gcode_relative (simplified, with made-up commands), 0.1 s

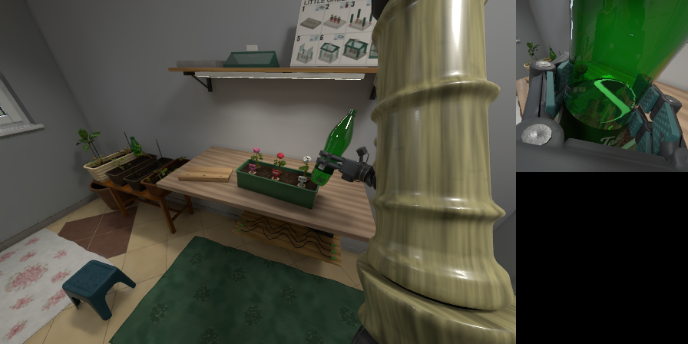R 564 -599 255, 99 9 -6, 6 -92 -40, 70. Base. Head -28 31. Camera 130 -42 579, 76 -40 -52, -47 -88 0

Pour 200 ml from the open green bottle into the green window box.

G91 G1 X8.1 Y22.7 Z-5.2 A3.4 B0.4 C2.3 S64.6
